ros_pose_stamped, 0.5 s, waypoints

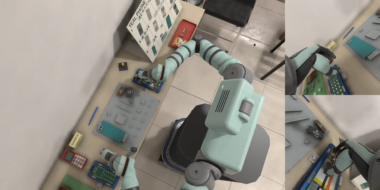R 499 -121 18, -3 1 -100, 100 0 -3, 23, tips 14 15 91, 13 64 93, 6 37 62. L 469 309 119, 0 0 -100, -100 0 0, 30, tips 12 -18 104, 20 -61 105, 5 -61 105. Base. Camera 307 298 1257, 13 -26 -96, -91 -42 0
right_pose: {position: {x: 0.4994, y: -0.1213, z: 0.0179}, orientation: {x: -0.709, y: -0.705, z: 0.009, w: 0.014}}
right_gripper: {position: 0.0227}
right_thumb: {thumb_x: 0.0136, thumb_y: 0.0151, thumb_z: 0.0908}
right_index: {index_x: 0.0133, index_y: 0.0640, index_z: 0.0925}
right_middle: {middle_x: 0.0055, middle_y: 0.0369, middle_z: 0.0624}
left_pose: {position: {x: 0.4686, y: 0.3091, z: 0.1192}, orientation: {x: 0.708, y: -0.707, z: 0.002, w: 0.001}}
left_gripper: {position: 0.0304}
left_thumb: {thumb_x: 0.0124, thumb_y: -0.0179, thumb_z: 0.1045}
left_index: {index_x: 0.0199, index_y: -0.0610, index_z: 0.1051}
left_middle: {middle_x: 0.0052, middle_y: -0.0609, middle_z: 0.1050}
base: {forward: 0.0000, left: 0.0000, turn_left: 0.000}

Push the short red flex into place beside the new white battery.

right_pose: {position: {x: 0.5201, y: -0.1202, z: 0.0259}, orientation: {x: -0.711, y: -0.703, z: 0.006, w: 0.006}}
right_gripper: {position: 0.0508}
right_thumb: {thumb_x: 0.0136, thumb_y: -0.0031, thumb_z: 0.1038}
right_index: {index_x: 0.0132, index_y: 0.0833, index_z: 0.1056}
right_middle: {middle_x: 0.0051, middle_y: 0.0369, middle_z: 0.0619}
left_pose: {position: {x: 0.4677, y: 0.3092, z: 0.1196}, orientation: {x: 0.707, y: -0.707, z: 0.002, w: 0.001}}
left_gripper: {position: 0.0306}
left_thumb: {thumb_x: 0.0125, thumb_y: -0.0182, thumb_z: 0.1045}
left_index: {index_x: 0.0203, index_y: -0.0616, index_z: 0.1051}
left_middle: {middle_x: 0.0052, middle_y: -0.0610, middle_z: 0.1049}
base: {forward: 0.0000, left: -0.0001, turn_left: 0.000}
